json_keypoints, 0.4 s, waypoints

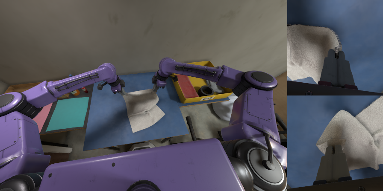R 495 -142 132, 3 21 -98, -100 1 -3, 4. L 495 78 130, 2 -20 -98, 100 0 2, 4. Base. Head -8 58. Camera 118 -10 673, 53 -7 -85, -14 -99 0
{"right": {"points": [491.4, -167.3, 249.5, 506.6, -142.5, 132.4, 483.0, -142.3, 131.8]}, "left": {"points": [492.2, 102.6, 247.9, 507.2, 78.5, 130.7, 482.8, 78.4, 130.1]}, "base": [0.0, 0.0, 0.000], "head": [-0.141, 1.011]}

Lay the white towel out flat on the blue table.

{"right": {"points": [572.5, -168.1, 173.0, 594.5, -143.8, 56.9, 569.7, -143.4, 55.0]}, "left": {"points": [572.4, 103.6, 172.8, 594.2, 79.7, 56.6, 569.7, 79.3, 54.7]}}
